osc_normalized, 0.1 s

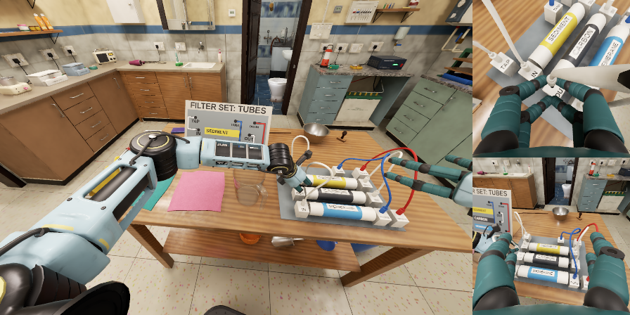R 498 -302 310, 87 32 -37, 34 -94 0, 112, tips 18 -66 131, 19 66 131, -19 66 131, -19 -66 131. L 570 -86 103, 44 -44 -78, -70 -71 0, 8, tips 18 13 130, 19 -11 130, -19 -4 131, -19 5 130. Base. Head 17 41. Camera 134 24 562, 72 22 -66, 30 -95 0

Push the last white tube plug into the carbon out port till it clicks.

[0.000, 0.000, 0.000, 0.000, 0.000, 0.000, -1.00, 0.000, 0.000, 0.000, 0.000, 0.000, 0.000, 0.000, 0.000, 0.000, 0.000, 0.000, 0.000, 0.000, 0.000, 0.000, 0.000, 0.000, 0.000, 1.00, 0.000, 0.000, 0.000, 0.000, 0.000, 0.000, 0.000, 0.000, 0.000, 0.000, 0.000, 0.000, 0.000, 0.000, 0.000, 0.000, 0.000]
